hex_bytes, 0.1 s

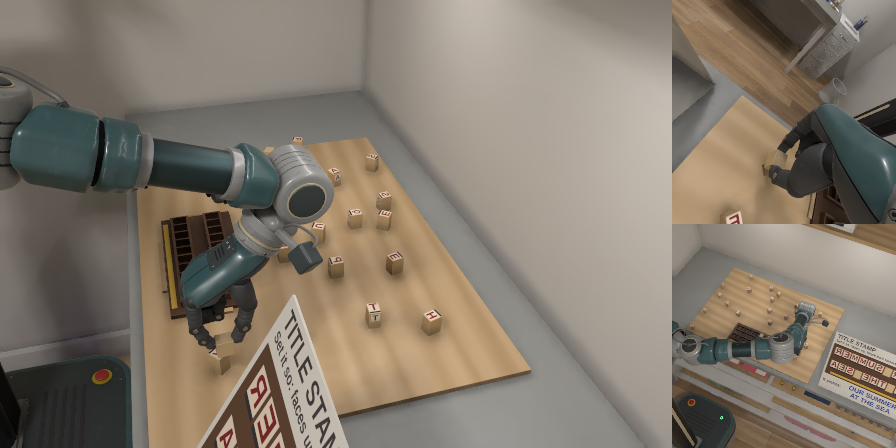R -135 558 540, 0 100 -1, -95 0 -32, 8, tips 15 29 124, 16 61 125, 7 44 69, -10 40 61, -21 40 55. Base. Camera 643, 1 58 82, 100 -1 0

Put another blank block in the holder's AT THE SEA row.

6EB8247B9800800800FFF800800800800800800800800800800800800800800800800800800
